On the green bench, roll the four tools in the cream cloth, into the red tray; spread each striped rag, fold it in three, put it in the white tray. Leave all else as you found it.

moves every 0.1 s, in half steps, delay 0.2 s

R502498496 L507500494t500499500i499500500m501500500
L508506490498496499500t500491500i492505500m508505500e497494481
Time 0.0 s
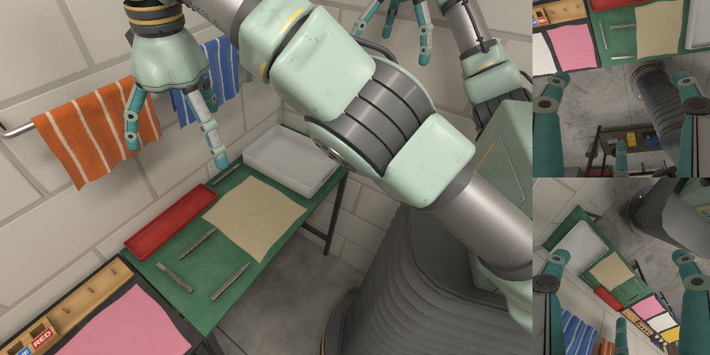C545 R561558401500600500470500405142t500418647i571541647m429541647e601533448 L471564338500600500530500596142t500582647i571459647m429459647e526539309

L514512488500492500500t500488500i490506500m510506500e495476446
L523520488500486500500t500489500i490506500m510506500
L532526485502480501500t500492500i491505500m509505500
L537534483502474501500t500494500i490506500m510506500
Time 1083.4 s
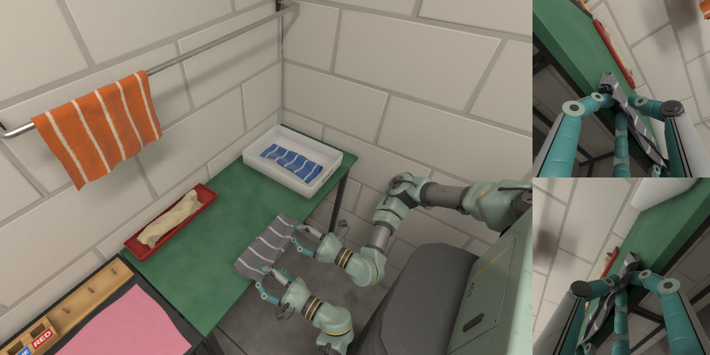C545 R521695382421503561502600498012t500491647i516509647m487508647e606667399 L493695346421502561499400502020t500518646i515491647m484491647e518689244

R501498503t500507499i495497500m506496499 L498500499497500497500t500496500i496503500m504503500
R501498503497500497500t500503498i494496499m507495498 L498500499497500497500t500496500i496503500m505503500
Ri493496498m503497498 L499498497497500497500t500496500i496503500m505503500
R500498500497500497500t500502498i492495498 L499498497t500496500i495502500m505503500
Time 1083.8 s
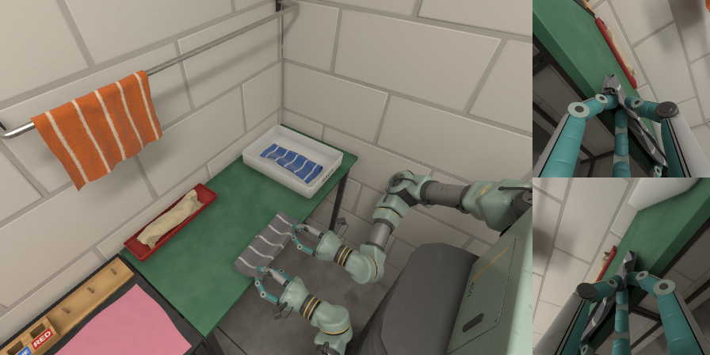C545 R521695383421505561504600497009t500494648i514508648m488509649e606666400 L493695346421505561496400503010t500513646i511494647m489494647e517688244

Lt500495500i495503500m505503500
Rt500506497i494497496m507494496 Lt500495500i495503499m506504499
R503498499t500512494i486492491m515489491 Lt500494499i494504499m507504498
Rt500518490i479488486m522485486 Lt500498499i493505499m506504498
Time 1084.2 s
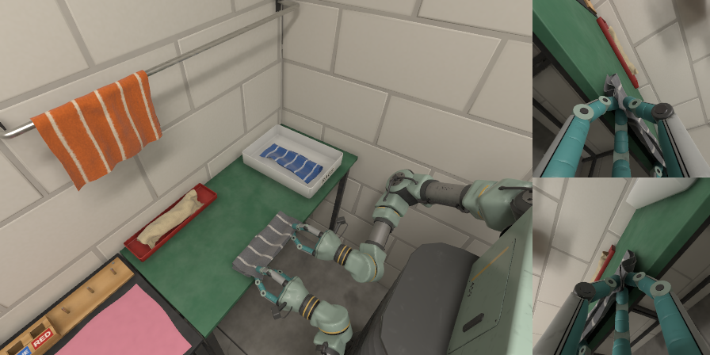C545 R521695383421507561506600496007t500493648i511506648m489508648e606666400 L492695346421506561495400504005t500511648i508494648m491494649e517688244

Rt500519489i477487485m524484484 Lm504503497
Ri478487485 Lt500493497i494505496m508505496
Lt500486493i488509490m515509490
Lt500480489i481513484m521513485
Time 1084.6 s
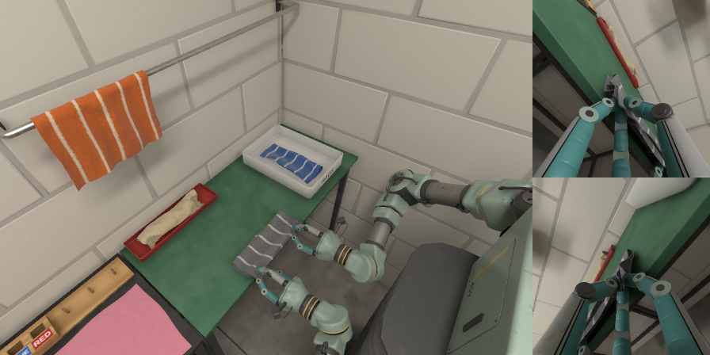C545 R521695383421507561506600496005t500494647i510506647m490508648e606666400 L492695346421506561495400504002t500512648i505495648m493495648e517688244

Lt500479488i479515482m524515482
Li479515483
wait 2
R500494500498502499500 L500494500497500497500
R499490502497502497500 L500490500496500494500
R497484503494500493500 L497484501493500491500
R494480504492500488500e489474515 L497480503492500488500
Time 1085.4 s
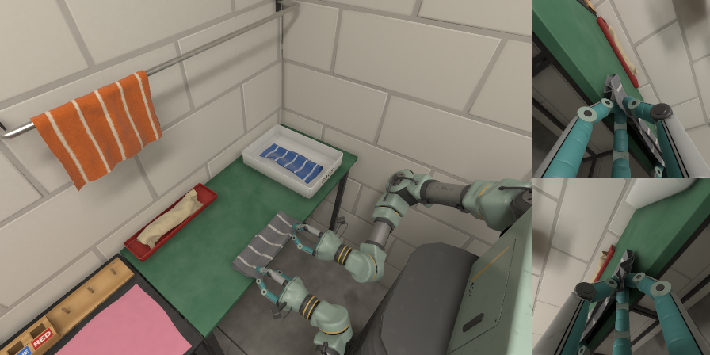C545 R521695383421508561506600495005t500494647i510506647m490508648e606666400 L492695346421507561494400505001t500510648i504494648m494495648e517688244

R494474504489500485500e488470519 L493474506488500486500
R494470504487500484500 L493472506487500484500
R494468504487500484500 L492468508487498484500
R492466503487500484500 L492466508488500482500e485488526
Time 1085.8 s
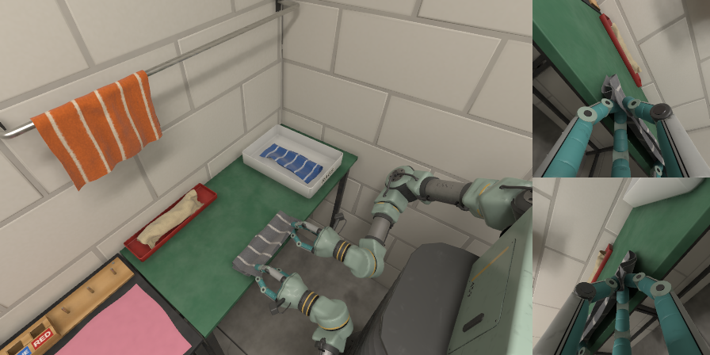C545 R519692384422518560514598489005t500494647i510506647m490508648e604662403 L491692347422518560486402511001t500510648i504494648m494495648e515687245

R492464503487502484500 L492464508486500481500
R492462503487502484500 L491464507486502481500
R490460502487502484500 L491462507485502483500
R490458502487502484500 L491460507487504484500
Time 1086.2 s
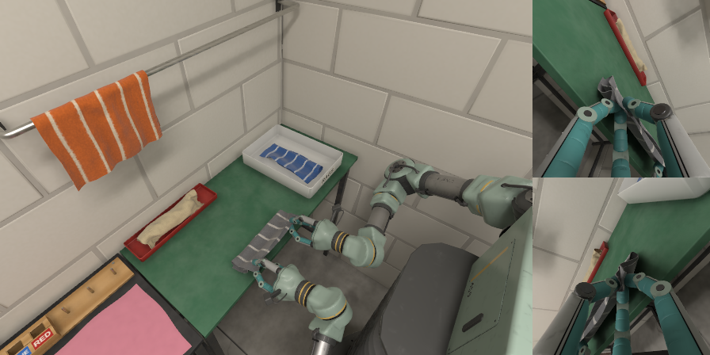C545 R518687385425529559523596482005t500494647i510506647m490508648e603657405 L490687348424529559477404518001t500510648i504494648m494495648e513685250

R492458503485504483500 L488458508487504484500
R492456503485506483500 L487458510487506484500
R493454501485506483500 L485454509485506483500
R491452501487506484500 L485454509485506483500
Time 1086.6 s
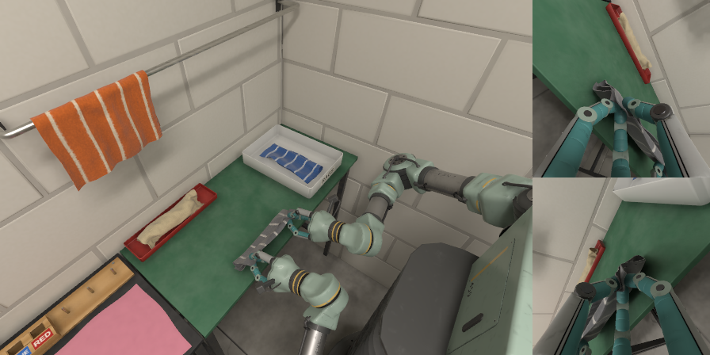C545 R516681386429541558532591474005t500494647i510506647m491508648e601653407 L488681350429541557468409526001t500510647i504494648m494495648e511683255

R491454501488504486500e474466504 L485454509487504484500
R492458503488504486500 L488458508488504486500
R495464502491504490500 L489462506491502490500
R497472501493504491500 L494470504492502492500
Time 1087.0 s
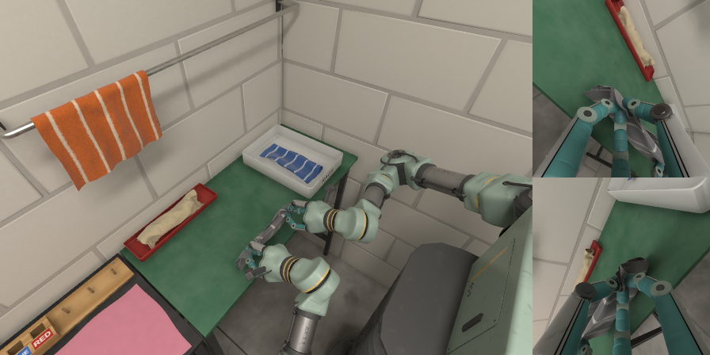C545 R515674386435552556539586466005t500494647i510506647m491508648e597648407 L485674352436553556460415534001t500510647i504494648m494495648e508679262

R499482497 L495482502
hold
hold
R503496499
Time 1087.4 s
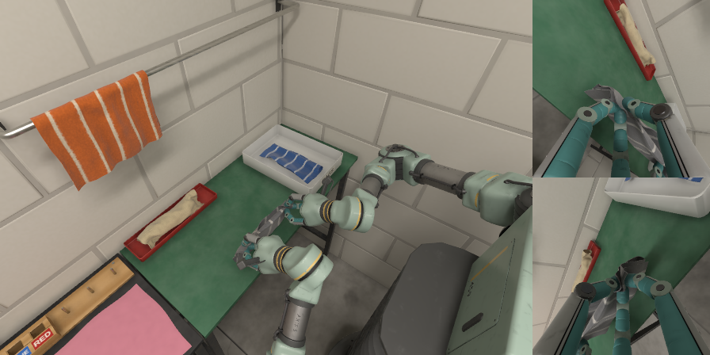C545 R514670386439557555543582462004t500494647i510506647m491508648e594645407 L484670353439558554457418539001t500510647i504494648m494495648e507678266

L503496499
hold
hold
hold
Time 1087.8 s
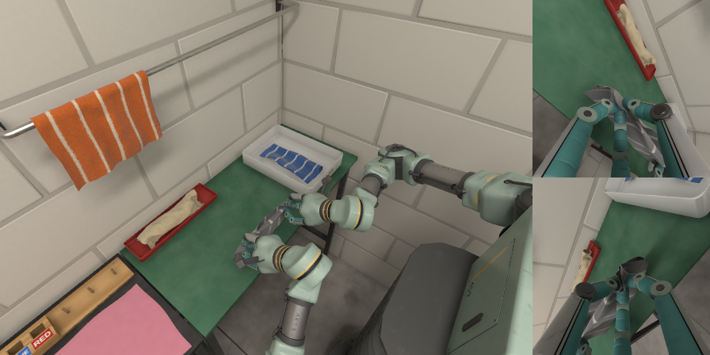C545 R514670387439557555543582462005t500494647i510506647m491508648e594645408 L484670353439558554457418538001t500510647i504494648m494495648e507678266

hold
R502494496498502499500 L499494497501502498500
R502492494498504499500 L496492498499506497500
R504486491496510498500 L493486501499508497500
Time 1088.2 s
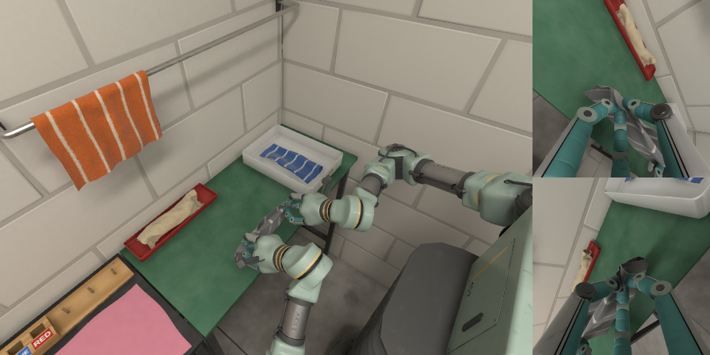C545 R514670387439557555543582462004t500494647i510506647m491508648e594645408 L484670353439558554457418538001t500510647i504494648m494495648e507678266

R505484489496514498500 L490484502496510498500
R506480485496516498500e466494483 L488480503496512498500
R507480483497516497500e462482486 L488478503495514496500
R505476483497518497500e457466488 L487476505495516496500
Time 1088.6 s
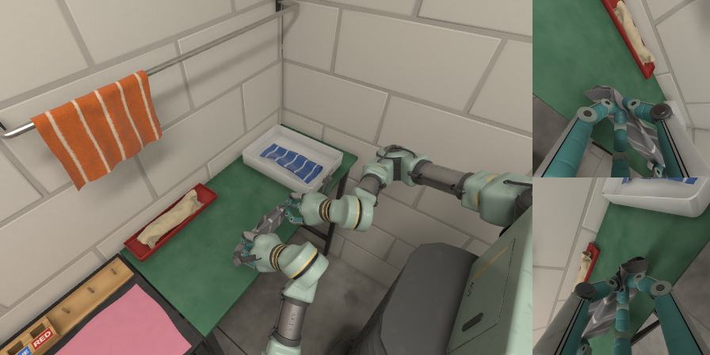C545 R515668386443559557541581458004t500494647i510506647m491508648e590645405 L483669353442559556458419541001t500510647i504494648m494495648e504675265

R505476483495518496500e456454490 L487476505495516496500
R503476482494518498500e456440492 L487478505496514498500
R505476483494518498500 L489478506497514497500
R505476483495518496500 L489476506497514497500
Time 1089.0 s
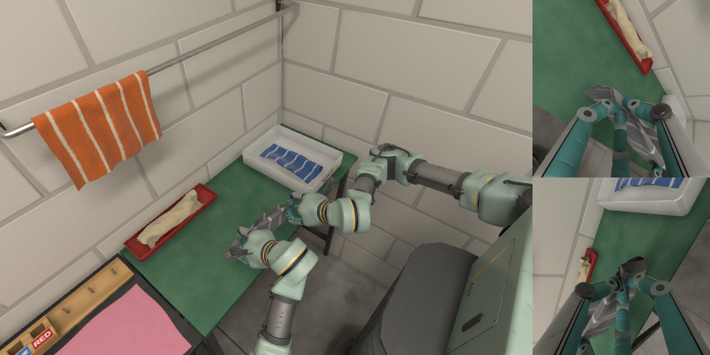C545 R516665383450561561538579452004t500494647i510506647m491508648e583638404 L480665355449562559460422547001t500510647i504494648m494495648e499670265

R505474483495520496500 L488476508495516496500
R505476483495520496500 L489476506494516498500
R506476481494520498500e463416480 L491478507495516496500
R506478481494518498500e469424480 L491476507497514497500
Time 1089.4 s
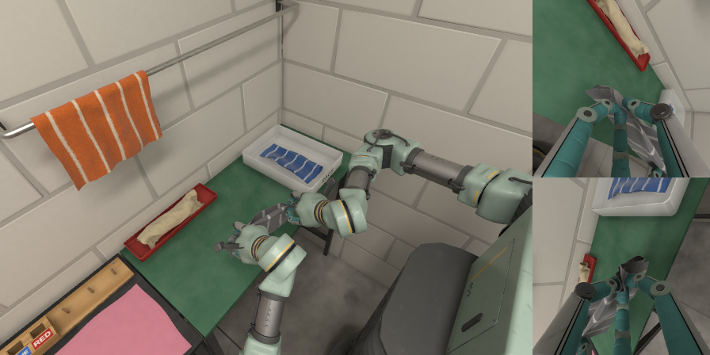C545 R516662381458564564534577446004t500494647i510506647m491508648e575622402 L478662356455564562463424553001t500510647i504494648m494495648e495665264

R505476483494518498500e473428478 L492476510497514497500
R503476482495518496500e475436477 L490476509497514497500
R503476484495520496500e475442472 L490476509494516498500
R503480484495518496500e478448471 L492480508496514498500
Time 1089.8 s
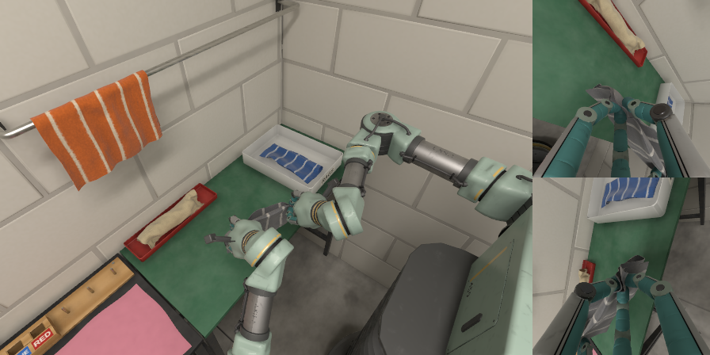C545 R517658378466566567529575440004t500494647i510506647m491509648e570608398 L476658358462567564466425557001t500510647i504494648m494495648e492660265

R504480486494516498500e484452476 L494478508496514498500
R504482486496512498500e487464479 L495482507499510497500
R504486491496510498500e493472486 L498486506499508497500
L499492502
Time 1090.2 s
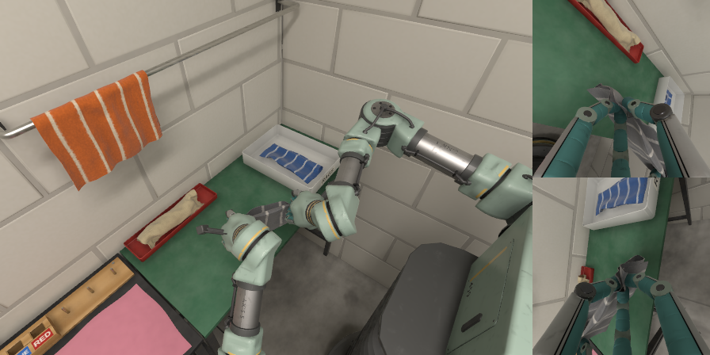C545 R517655375475569568524573435004t500494647i510506647m491509648e567598393 L475655359469569565470427562001t500510647i504494648m494495648e490657265

hold
R503498499
hold
hold
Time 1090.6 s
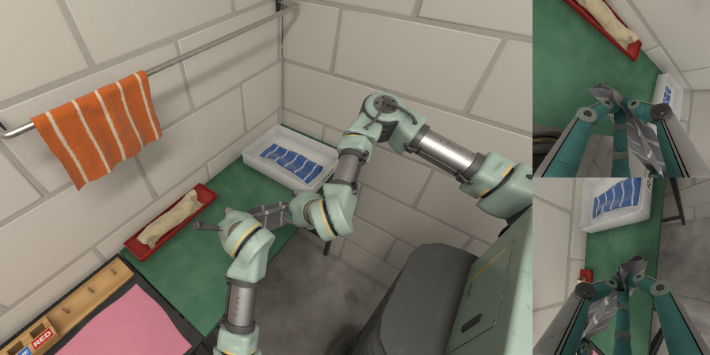C545 R517654374477570568522572434004t500494647i510506647m491509648e566595392 L474654360471569566471428563001t500510647i504494648m494495648e489656265

hold
hold
R504496500 L504496500
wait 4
R503498499 B503501494
B507503483
B512505470
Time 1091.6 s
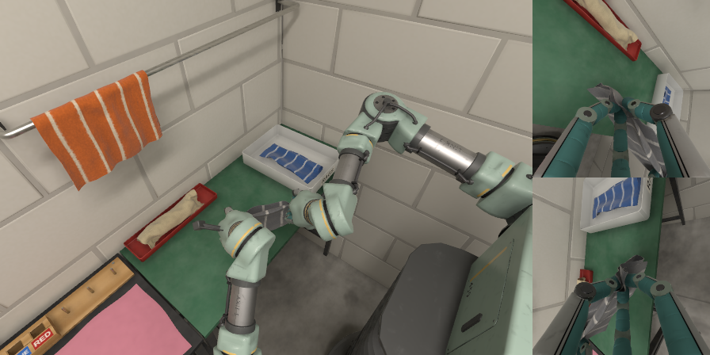C545 R517654374477570568522572434004t500494647i510506647m491509648e566595392 L474654360471569566471428563001t500510647i504494648m494495648e489656266

B517506459
B522507449
L502500501497500501500 B526508439
L504498502 B530510431
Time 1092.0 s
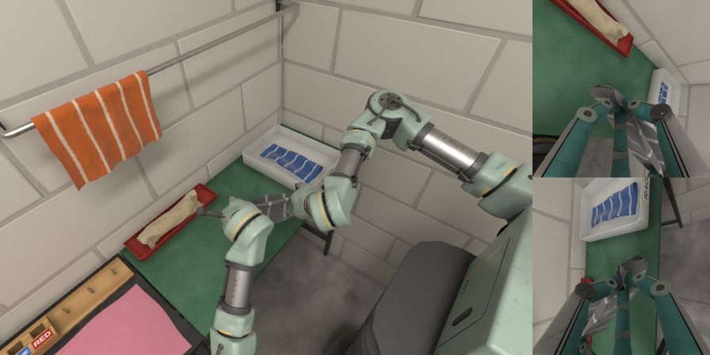C545 R521654384484570570516572432004t500494647i510506647m491509648e572596399 L477654374477569569477428565001t500510647i504494648m494495648e481656282

B532510425
B533511422
B534510419
R505496498 B535511419
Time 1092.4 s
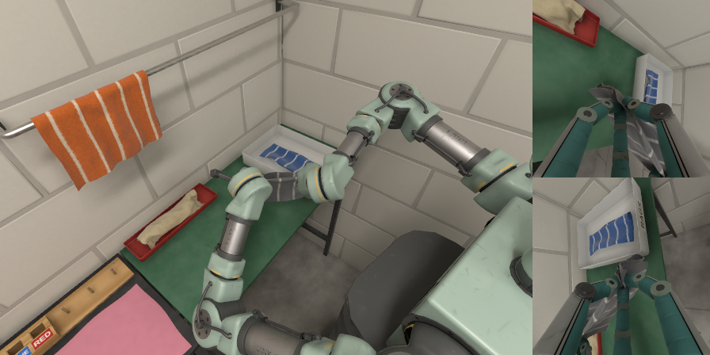C545 R531654405498570572502572430004t500494647i510506647m491509648e585595409 L485654404491570571491428569001t500510647i504494648m493495648e471655314

B534510421
B532510425
B529509431
B526509438
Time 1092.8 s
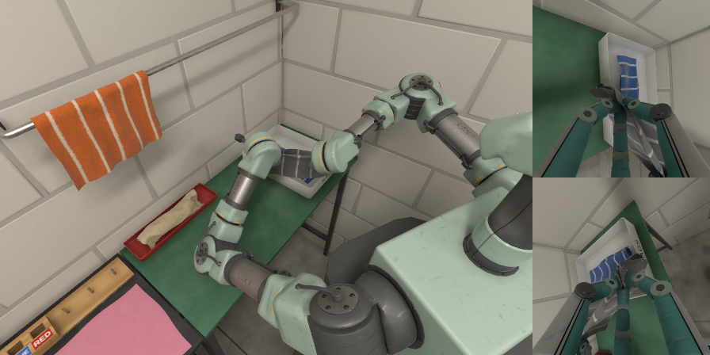C545 R547654425515570570486572432004t500494647i510506647m491509648e601595416 L503655435508570571507428569001t500510647i504494648m493495648e469655350

B522508447
B518506458
B513504469
B508503481
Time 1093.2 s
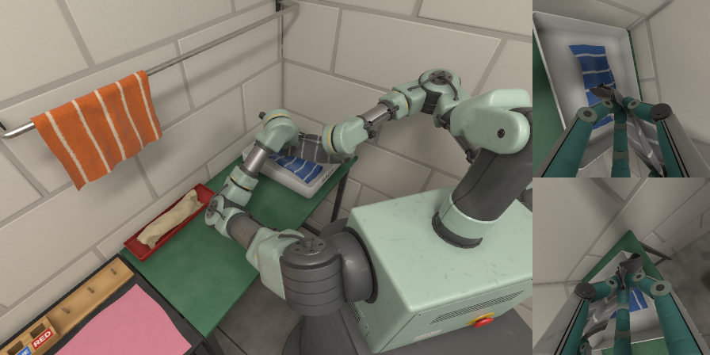C545 R562654437527570566474572435004t500494647i510506647m491509648e612595419 L520654454520570569519428567001t500510647i504494648m493495648e471655374

hold
hold
hold
hold
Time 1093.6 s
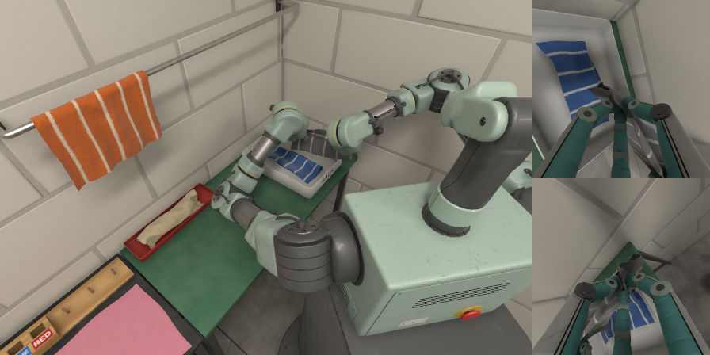C545 R567654440530570565471572436004t500494647i510506647m491509648e615595420 L526654459523570568522428566001t500510647i504494647m493495648e472655380

hold
hold
hold
L502496496
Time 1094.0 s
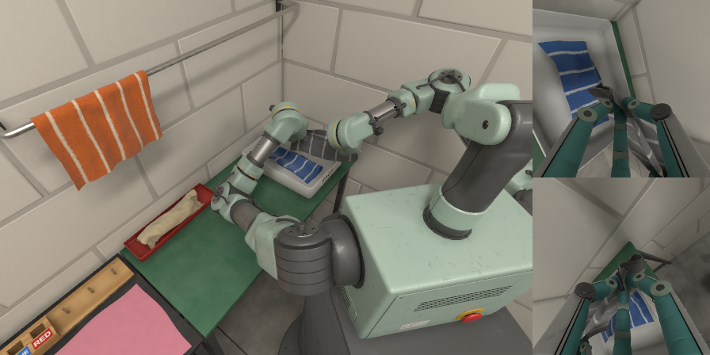C545 R567654440530570565471572436004t500494647i510506647m491509648e615595420 L526654459523570568522428566001t500510647i504494647m493495648e473655380

hold
hold
hold
R495498502 L496496505
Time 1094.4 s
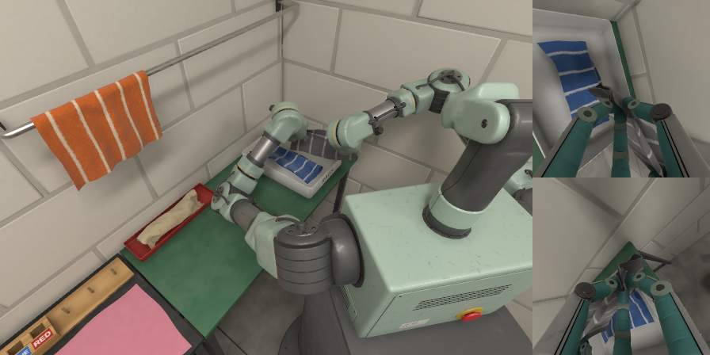C545 R567654440530570565471572437004t500494647i510506647m491509648e615595420 L526654459523570568522428566001t500510647i504494647m493495648e472655380

R488498508500502500500 L489496511500502500500
R479498515499504502500 L481496520499502502500
R473498519497506501500e478512500 L476498527497504501500
R468498524497508501500e475506498 L473498534497504501500
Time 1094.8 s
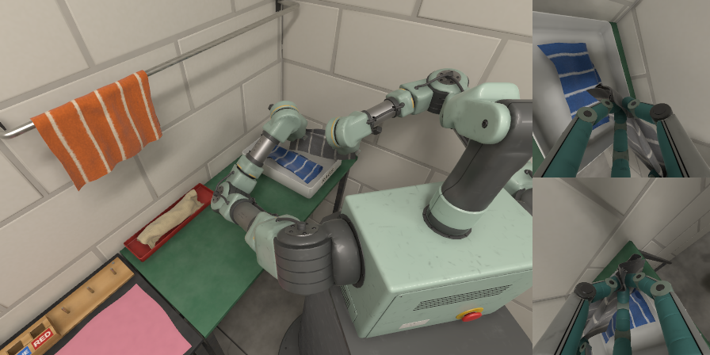C545 R565654441530570565470571437004t500494647i510506647m491509648e613596420 L524654461524570567523429566001t500510647i504494647m493495648e472655380

R467498527497508501500e468512498 L471500538497504501500
R466498529497508501500e470518498 L471498538497506501500
R466500529497508503500 L473498539
R469500528498506504500 L475500539497504501500
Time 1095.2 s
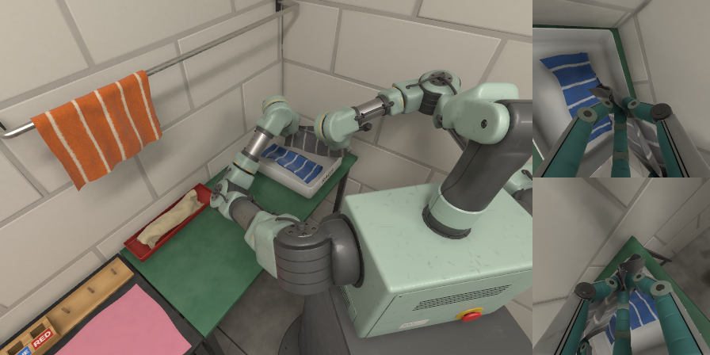C545 R558655447533572561467570437004t500494647i510506647m491509648e608597419 L518655468525572565525430567001t500510647i504494647m493495648e472653381

R471502527498508504500 L477502538497504503500
R474502526499508502500 L480502537498506504500
R475502524497508501500 L483500536499506502500
R477502525497506501500 L483502534497506501500
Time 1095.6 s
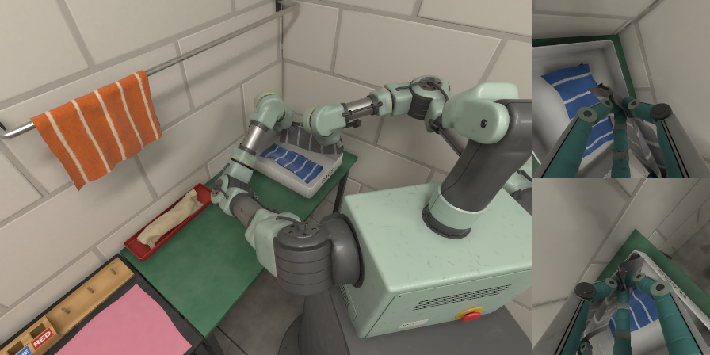C545 R554655451535573559463569437004t500494647i510506647m491509648e602600419 L515655474526573563528432567001t500510647i504494648m493495648e473650383

R477504523497506503500 L486502533497504501500
R482506523496508505500 L489504532497504503500
R484508522496508505500 L492508534494502504500
R488516523493506506500 L494514534491502505500
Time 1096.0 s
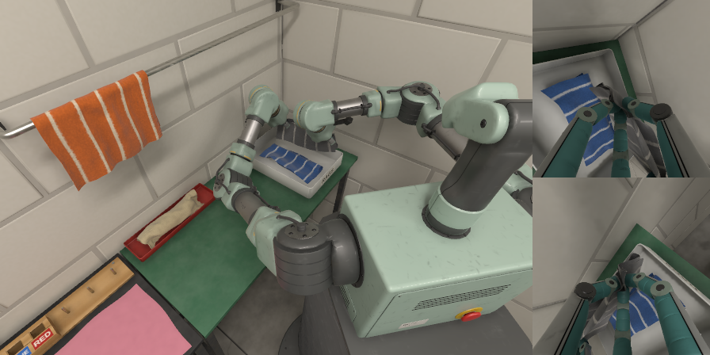C545 R549657456537575556459567437004t500494647i510506647m491509648e598604418 L512657480528574561530433568001t500510647i504494648m493495648e475647386

R492524525491506507500 L498522536489502506500
R495530528490506509500 L499530534489502506500
R498534525490506509500 L502534531489502506500
R500536520491504507500 L503536525489502506500
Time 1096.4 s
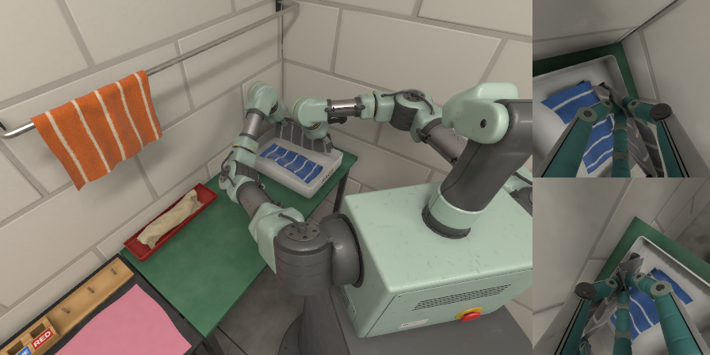C545 R547661460536579550454562436004t500494647i510506647m491509648e595609417 L510661487526579556533438571001t500510647i504494648m493495648e480642391

R503536514492502508500 L504536517491500505500
R503536508 L504534510494500504500
R504534506496500505500 L502534505496500505500
R504530502497500503500 L504528502497500503500
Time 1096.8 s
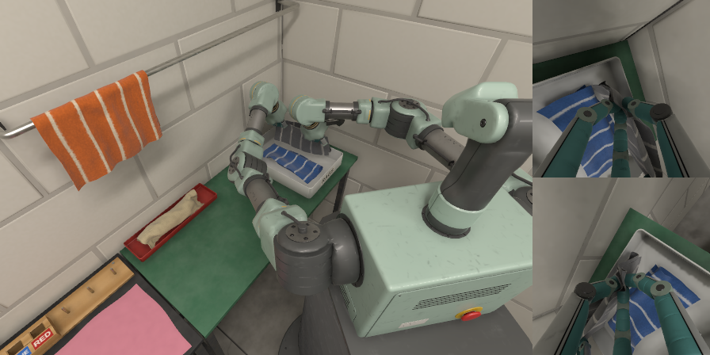C545 R547668464534583545451557434004t500494647i510506647m491509648e595615417 L511668491524582551535443574001t500510647i504494648m493495648e486639394

R504522502497500503500 L504522500497500503500
L503512497
hold
R503498497
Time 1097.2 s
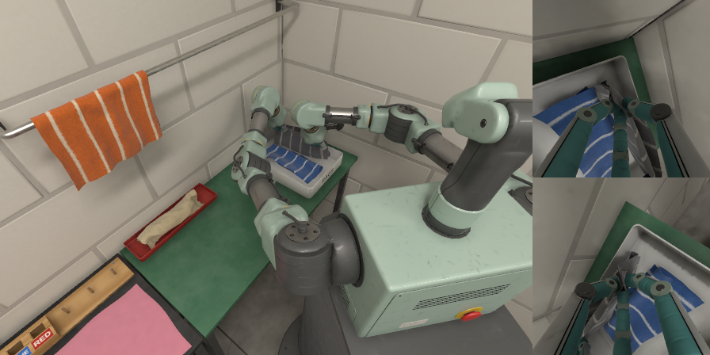C545 R547673465533584543450554433004t500494647i510506647m491509648e595619417 L511673492523584549536446576001t500510647i504494648m493495648e488640394

L502496496
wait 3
R503496497
R504496495 L504494495
hold
hold
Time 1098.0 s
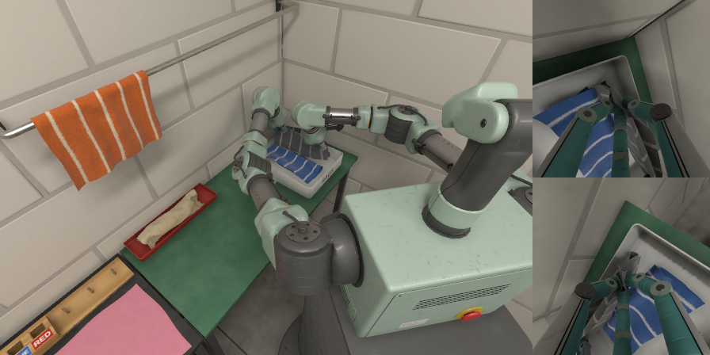C545 R547673465533584544450554433004t500494647i510506647m491509648e595619417 L511673492523584549536446576001t500510647i504494648m493495648e488640394

R503496497
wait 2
R502498494 L500500494
R499500491 L498502490
R497504488 L495506485
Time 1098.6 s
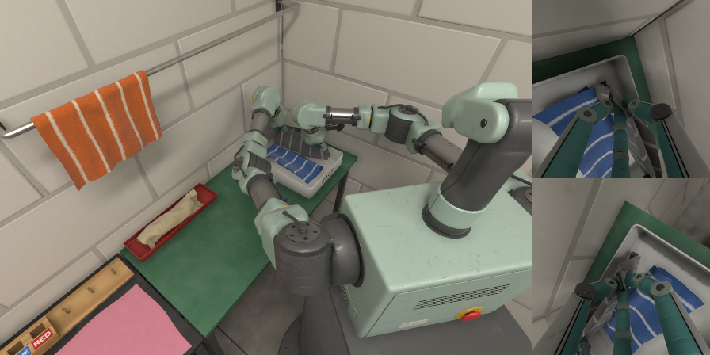C545 R547673464533584544450554433004t500494647i510506647m491509648e595619417 L511672491523584549536446576001t500510647i504494648m493495648e488640394

R494508484 L492508484499500497500
R491510481 L491510481
R488510477503500499500 L488510477501500498500
R486510477 L489510476
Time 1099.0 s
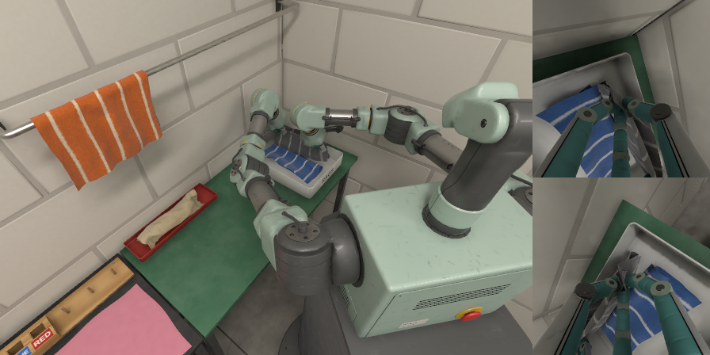C545 R546674463533584544450554433004t500494647i510506647m491509648e595620417 L510674489524584549536446576001t500510647i504494648m493495648e485642393

R486510477503500499500 L485508474503500499500
R486510477503500499500 L487510475
R488510477 L486510477503500499500
R487510475 L488510477
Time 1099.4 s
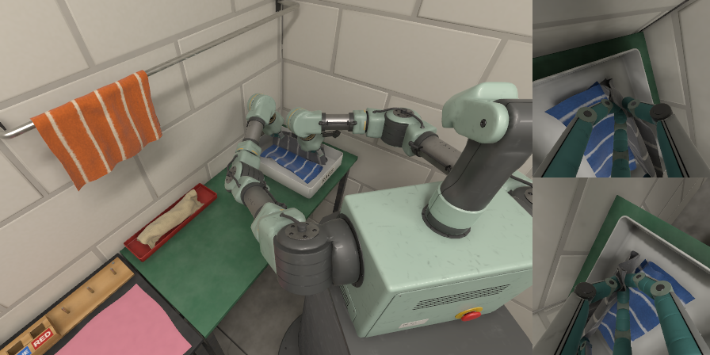C545 R543676459533583545450556433004t500494647i510506647m491509648e592621416 L507676486524583550536444575001t500510647i504494648m493495648e481647389

R488510477503500499500 L488510477503500499500
R488510477 L486510477
R488512477 L488512477
R488512477 L488512477503500499500e492522484
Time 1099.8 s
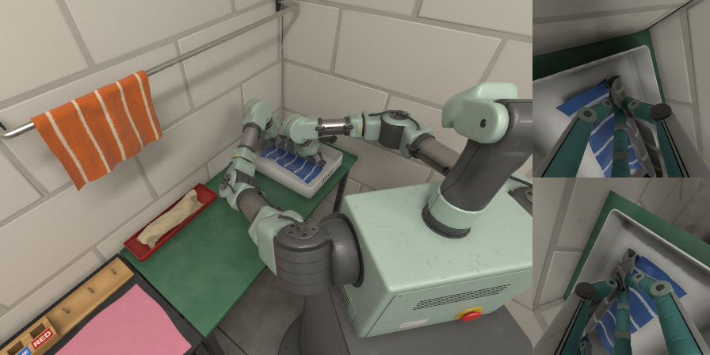C545 R540679456534582546451557434004t500494647i510506647m491509648e589622415 L504679482525582551535443575001t500510647i504494648m493495648e477650385

R488514477501500498500 L488514477
R490514478 L489514480
R490516478 L489514480
R489516480503500499500 L489514480502500501500
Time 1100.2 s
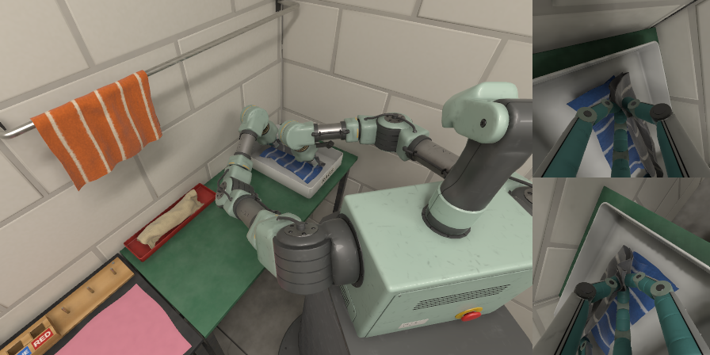C545 R538682452535582546451558434004t500494647i510506647m491509648e587623413 L502682479525582552535442574001t500510647i504494648m493495648e475654382

R489516480 L489516480
R489516480 L489516480503500499500
R491516481 L489516480
R493516482 L491516481
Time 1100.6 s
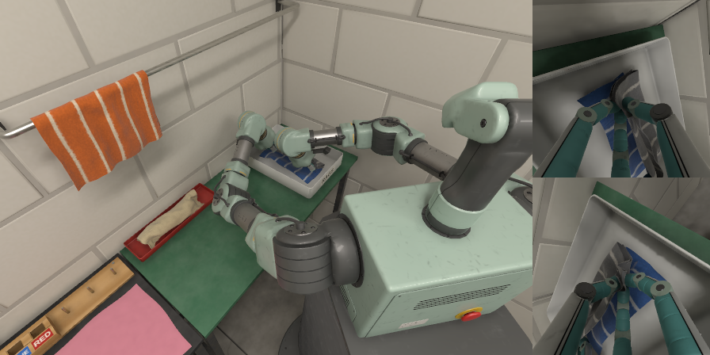C545 R536685449535581547452559435004t500494647i510506647m491509648e584625412 L499685476525581553535442573001t500510647i504494648m493495648e472657378

R494514484 L494514484
R495512487 L495512487
R498508490 L496508490
R499504493
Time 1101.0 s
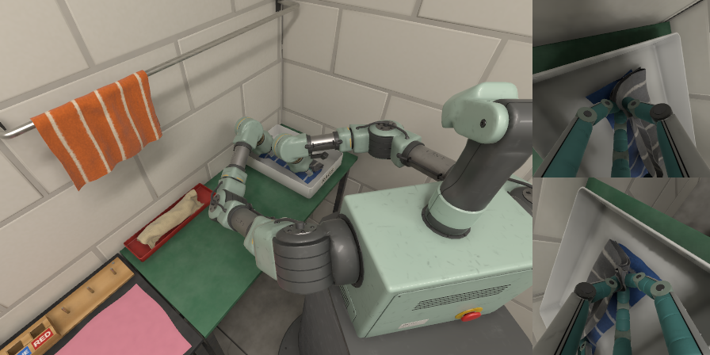C545 R534688447535581547452559435004t500494647i510506647m491509648e582628411 L498688473526581553535441573001t500510647i504494648m493495648e470660375

hold
hold
R503496497 L503498499
hold
hold
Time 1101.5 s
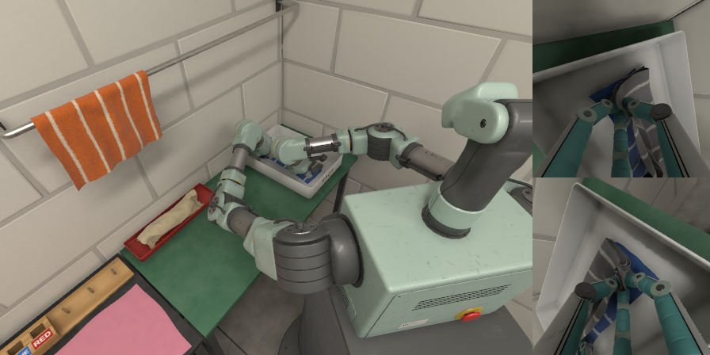C545 R533689446535581547452559435004t500494647i510506647m491509648e582628410 L497689473526581553535441573001t500510647i504494648m493495648e470660375

R500496496503500499500 L500496496502500501500
R499496493 L497496492504500500500
R496496490505500498500e484510491 L496496490505500498500
R497494488505500498500e486512492 L496496490505502498500
